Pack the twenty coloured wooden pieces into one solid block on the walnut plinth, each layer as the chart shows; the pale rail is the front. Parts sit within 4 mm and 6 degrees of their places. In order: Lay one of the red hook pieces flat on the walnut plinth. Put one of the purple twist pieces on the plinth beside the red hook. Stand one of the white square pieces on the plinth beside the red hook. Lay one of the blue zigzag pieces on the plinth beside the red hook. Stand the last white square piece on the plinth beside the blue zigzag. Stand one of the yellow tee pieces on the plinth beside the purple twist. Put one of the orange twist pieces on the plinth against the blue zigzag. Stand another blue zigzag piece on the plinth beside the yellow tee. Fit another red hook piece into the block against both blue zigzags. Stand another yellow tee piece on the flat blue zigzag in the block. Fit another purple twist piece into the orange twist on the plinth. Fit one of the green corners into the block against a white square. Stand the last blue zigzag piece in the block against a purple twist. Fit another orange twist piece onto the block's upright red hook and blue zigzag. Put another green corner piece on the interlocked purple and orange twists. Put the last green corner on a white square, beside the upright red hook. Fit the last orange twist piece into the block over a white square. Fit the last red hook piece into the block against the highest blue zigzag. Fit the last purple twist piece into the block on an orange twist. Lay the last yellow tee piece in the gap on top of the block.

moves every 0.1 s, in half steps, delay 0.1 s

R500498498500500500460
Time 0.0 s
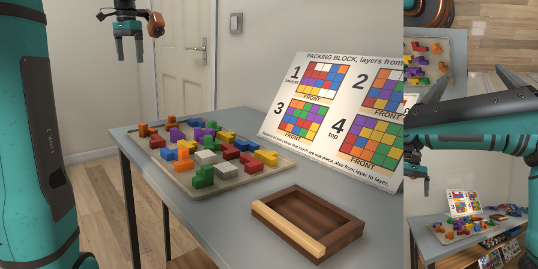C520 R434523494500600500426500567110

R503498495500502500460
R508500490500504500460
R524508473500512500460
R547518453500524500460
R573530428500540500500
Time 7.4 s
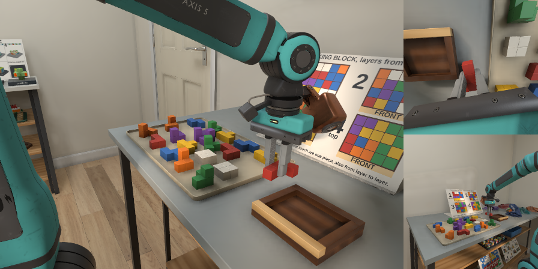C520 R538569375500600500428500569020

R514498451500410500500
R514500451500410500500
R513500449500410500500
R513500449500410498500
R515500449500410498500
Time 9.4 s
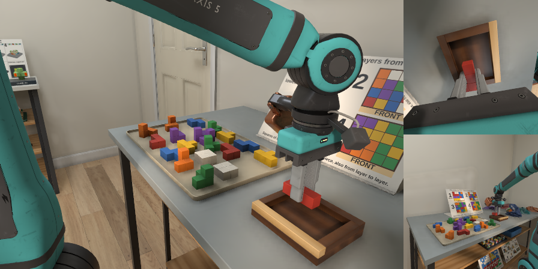C520 R545569354500600500415500447020

R497512496
R497512496
R498512498
R498512500
R498512502
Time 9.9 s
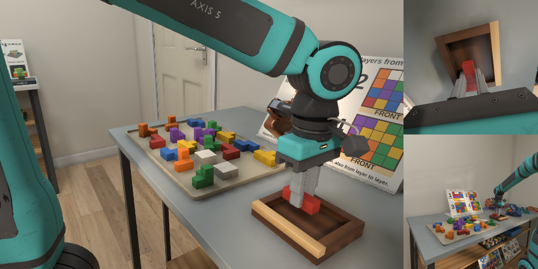C520 R544572353500600500416500446020

R499512504
R499510504
R498508502
R498506500
hold
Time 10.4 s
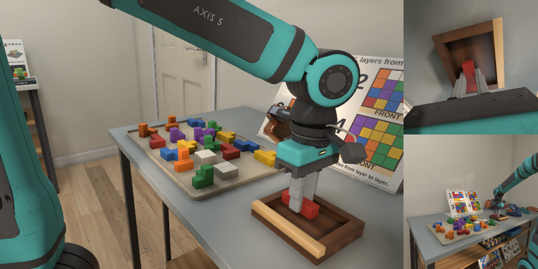C520 R545575354500600500416500446020

hold
hold
R498498500500500500510
R498498500500500500507
hold
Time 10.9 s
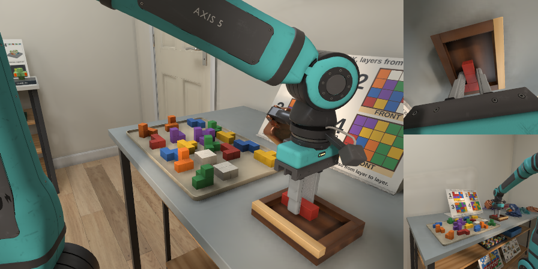C520 R545575354500600500416500446030

hold
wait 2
R498492500
R498482500
R496460501
R494444503500502500500
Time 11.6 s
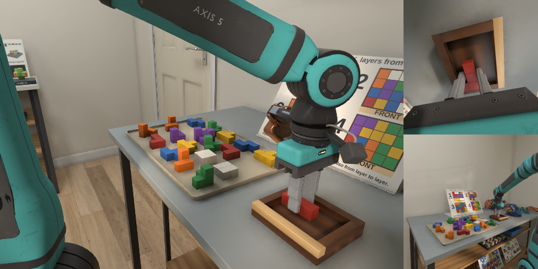C520 R545574354500600500416500446027

R486444513498510498500
R477456528493522497500
R460474552491540494500
R445486571488556492500
R434494587492570489500
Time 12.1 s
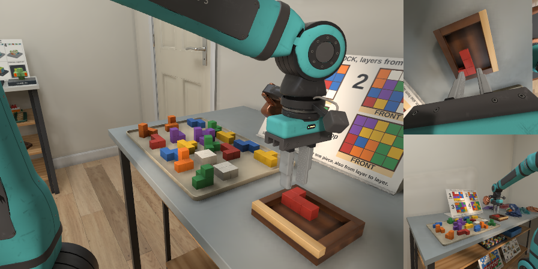C520 R541565360501600496409500459027

R428498596498578490500
R424498601502584489500
R425500603507586493500
R425498603509586492500
R425500603509586492500
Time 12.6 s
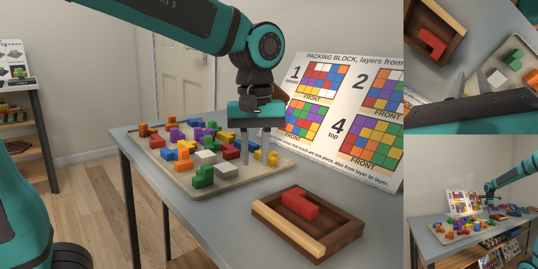C520 R526565380505600492401506516027

R425498603508584490500
R425498603508580488500
R427498602509576482500
R431498602510570476500
R434498599511562470500
